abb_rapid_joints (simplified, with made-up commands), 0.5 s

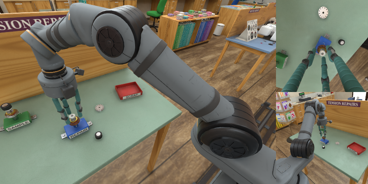R joints -8 -23 53 60 -22 80 -152, 620 274 960, -1 0 -100, -33 -94 0, 43. Torso joints 789. Base. Camera 200 292 1400, 58 -49 -65, -59 -80 7
MoveAbsJ [-8.2,-23.4,52.5,60.2,-22.4,79.8,-151.8], v10, fine, tool0;
g_MoveTo 42.9;
Set_torso [789.2];
Set_base [0.0,0.0,0.0];

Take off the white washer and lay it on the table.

MoveAbsJ [-7.6,-24.3,52.8,61.6,-21.5,77.3,-150.7], v20, fine, tool0;
g_MoveTo 15.9;
